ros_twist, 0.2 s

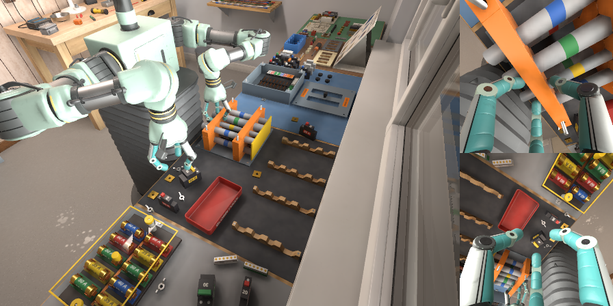R 449 -338 1010, 0 0 -100, -100 -1 0, 50, tips 0 -33 147, 28 17 146, -28 17 147. L 332 58 862, 3 1 -100, 100 0 3, 48, tips 0 33 147, 25 -15 145, -29 -16 146. Base. Camera 812 -667 1492, -36 61 -70, 88 48 -4

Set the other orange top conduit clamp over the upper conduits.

right_twist: {linear: {x: 0.000, y: 0.000, z: 0.000}, angular: {x: 0.00, y: 0.00, z: 0.00}}
right_gripper: {position: 0.050}
right_thumb: {thumb_x: 0.000, thumb_y: 0.000, thumb_z: 0.000}
right_index: {index_x: 0.000, index_y: 0.000, index_z: 0.000}
right_middle: {middle_x: 0.000, middle_y: 0.000, middle_z: 0.000}
left_twist: {linear: {x: 0.001, y: 0.003, z: 0.114}, angular: {x: 0.00, y: 0.00, z: 0.00}}
left_gripper: {position: 0.055}
left_thumb: {thumb_x: 0.000, thumb_y: 0.000, thumb_z: 0.000}
left_index: {index_x: 0.009, index_y: -0.002, index_z: 0.005}
left_middle: {middle_x: 0.000, middle_y: 0.000, middle_z: 0.000}
cmd_vel: {linear: {x: 0.000, y: 0.000}, angular: {z: 0.00}}
